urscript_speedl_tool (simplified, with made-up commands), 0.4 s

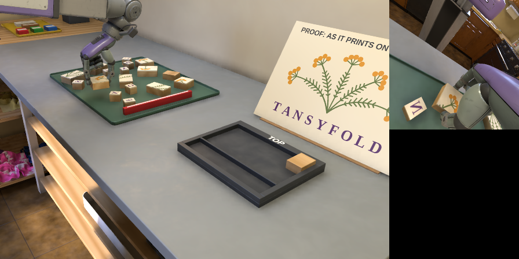R -284 383 1056, 0 100 0, -89 0 -46, 23, tips 15 15 122, 16 75 123, 7 32 74, -8 29 67, -17 30 58. Base. Camera 443, 1 46 89, 100 -2 0

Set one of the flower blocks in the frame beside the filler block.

speedl(in_tool([0.171, -0.091, -0.045, -0.01, 0.00, 0.95]), a=5)
rq_move(234)
set_thumb([0.000, 0.000, 0.000])
set_index([0.000, 0.000, 0.000])
set_middle([0.000, 0.000, -0.003])
set_ring([0.000, 0.000, -0.003])
set_little([0.001, 0.001, -0.003])
set_base([0.000, 0.000, 0.000])
